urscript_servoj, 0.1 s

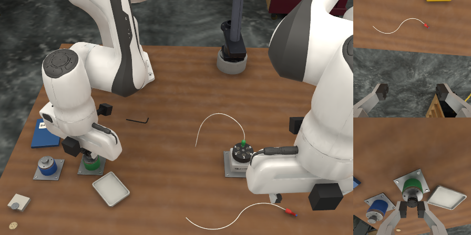R joints 8 8 -16 163 14 9 9, 404 -431 62, 0 0 -100, 50 87 0, 17. L joints 26 32 6 84 -4 64 34, 663 -9 259, 0 0 -100, 0 100 0, 80. Camera 945 -228 755, -68 3 -73, 4 100 0
servoj([0.1436, 0.1416, -0.2821, 2.8520, 0.2361, 0.1567, 0.1561]) # right
rq_move(200) # right
servoj([0.4605, 0.5586, 0.1132, 1.4661, -0.0665, 1.1198, 0.5857]) # left
rq_move(0) # left

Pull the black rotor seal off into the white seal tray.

servoj([0.1580, 0.1238, -0.3017, 2.8554, 0.2101, 0.1720, 0.1753]) # right
rq_move(214) # right
